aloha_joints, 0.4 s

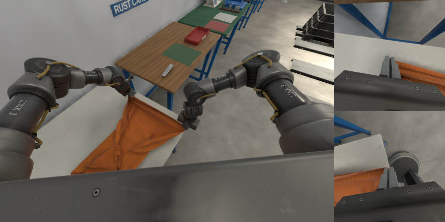R joints 80 19 -115 113 -67 -19 41, 394 -146 84, 0 0 -100, -63 -78 0, 3. L joints 82 16 -124 67 -37 -18 -80, 703 205 82, 49 1 -87, -59 -73 -35, 3. Torso joints 851. Base. Head -5 58. Camera 119 -6 732, 53 -5 -85, -9 -100 0
[1.436, 0.284, -2.163, 1.162, -0.644, -0.313, -1.397, 0.03, 1.402, 0.332, -2.014, 1.975, -1.171, -0.338, 0.718, 0.02, 0.851, 0.000, 0.000, 0.000, -0.088, 1.013]

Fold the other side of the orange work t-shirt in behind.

[1.385, 0.219, -2.159, 1.003, -0.654, -0.209, -1.427, 0.02, 1.361, 0.336, -2.026, 1.895, -1.136, -0.345, 0.634, 0.04, 0.851, 0.000, 0.000, 0.000, -0.088, 1.013]
